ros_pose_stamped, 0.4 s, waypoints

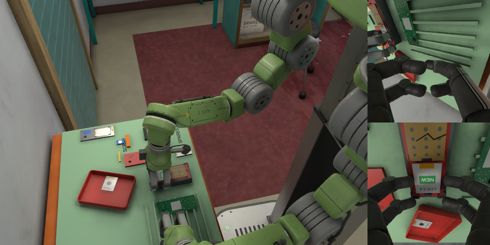R 438 -67 861, 13 -1 -99, -4 100 -1, 40, tips 19 -28 130, 18 28 131, -18 28 131, -18 -28 130. L 430 141 911, 20 -61 -77, 16 79 -59, 0, tips 0 0 147, 18 -11 108, -18 -11 109, -18 11 109. Base. Camera 434 463 1664, -11 -67 -73, -98 18 -2
right_pose: {position: {x: 0.4381, y: -0.0674, z: 0.8615}, orientation: {x: -0.023, y: 0.998, z: -0.005, w: 0.063}}
right_gripper: {position: 0.0402}
right_thumb: {thumb_x: 0.0186, thumb_y: -0.0282, thumb_z: 0.1304}
right_index: {index_x: 0.0184, index_y: 0.0280, index_z: 0.1306}
right_middle: {middle_x: -0.0184, middle_y: 0.0282, middle_z: 0.1306}
right_ring: {ring_x: -0.0184, ring_y: -0.0280, ring_z: 0.1305}
left_pose: {position: {x: 0.4304, y: 0.1408, z: 0.9110}, orientation: {x: 0.044, y: 0.939, z: -0.319, w: 0.119}}
left_gripper: {position: 0.0000}
left_thumb: {thumb_x: 0.0000, thumb_y: 0.0001, thumb_z: 0.1470}
left_index: {index_x: 0.0184, index_y: -0.0112, index_z: 0.1080}
left_middle: {middle_x: -0.0184, middle_y: -0.0113, middle_z: 0.1086}
left_ring: {ring_x: -0.0184, ring_y: 0.0112, ring_z: 0.1085}
base: {forward: 0.0000, left: 0.0000, turn_left: 0.000}

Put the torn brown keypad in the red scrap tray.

right_pose: {position: {x: 0.4303, y: -0.0677, z: 0.8767}, orientation: {x: -0.023, y: 0.998, z: -0.005, w: 0.063}}
right_gripper: {position: 0.0437}
right_thumb: {thumb_x: 0.0186, thumb_y: -0.0301, thumb_z: 0.1304}
right_index: {index_x: 0.0184, index_y: 0.0300, index_z: 0.1306}
right_middle: {middle_x: -0.0184, middle_y: 0.0302, middle_z: 0.1306}
right_ring: {ring_x: -0.0184, ring_y: -0.0300, ring_z: 0.1305}
left_pose: {position: {x: 0.4303, y: 0.1408, z: 0.9110}, orientation: {x: 0.044, y: 0.939, z: -0.319, w: 0.119}}
left_gripper: {position: 0.0005}
left_thumb: {thumb_x: 0.0006, thumb_y: 0.0005, thumb_z: 0.1466}
left_index: {index_x: 0.0184, index_y: -0.0111, index_z: 0.1079}
left_middle: {middle_x: -0.0184, middle_y: -0.0114, middle_z: 0.1085}
left_ring: {ring_x: -0.0184, ring_y: 0.0113, ring_z: 0.1085}
base: {forward: 0.0002, left: -0.0002, turn_left: 0.000}
